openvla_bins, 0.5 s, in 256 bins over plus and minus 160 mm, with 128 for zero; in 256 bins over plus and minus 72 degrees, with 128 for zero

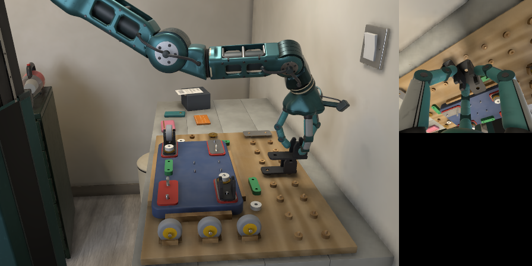R 257 31 893, 1 92 39, -83 23 -51, 38, tips 0 -27 152, 23 13 151, -24 14 152. Base. Camera 1323, -1 -92 -40

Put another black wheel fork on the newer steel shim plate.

128 105 118 128 128 128 40 128 129 127 128 128 128 127 127 128 128 128 128
